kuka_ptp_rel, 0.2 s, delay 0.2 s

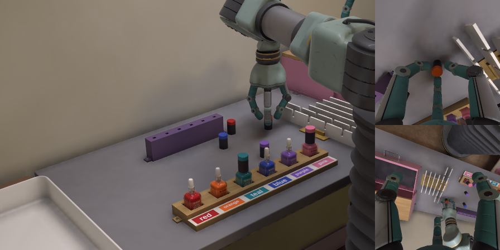R joints 108 32 -80 107 -117 131 121, 433 -131 300, 0 0 -100, 0 100 0, 142, tips 0 -82 147, 71 41 147, -71 41 147. L joints 96 4 -124 57 -87 78 -70, 612 54 35, 0 0 -100, -6 -100 0, 33, tips 0 24 146, 21 -13 147, -21 -12 146. Torso joints 308. Base. Camera -531 749 616, 85 -34 -41, -40 -91 -6

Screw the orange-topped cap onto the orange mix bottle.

L: GRIP(17.9)
L: SET_thumb({thumb_x 0.0, thumb_y -2.9, thumb_z -1.0})
L: SET_index({index_x -3.5, index_y 2.6, index_z -1.9})
L: SET_middle({middle_x 4.4, middle_y 1.8, middle_z -1.9})
